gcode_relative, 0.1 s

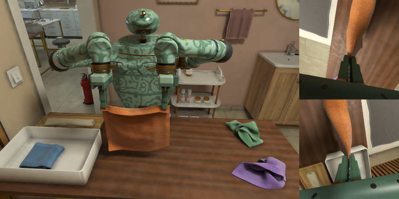R 548 -107 299, 20 1 -98, 98 0 20, 4. L 547 118 301, 20 0 -98, -98 -1 -20, 4. Base. Camera 1153 99 686, -86 -5 -51, -6 100 0

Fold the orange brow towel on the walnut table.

T1 G91 G1 X0.0 Y0.0 Z0.0 A0.0 B0.0 C0.0 S1.4
T2 G91 G1 X0.0 Y0.0 Z0.0 A0.0 B0.0 C0.0 S1.5
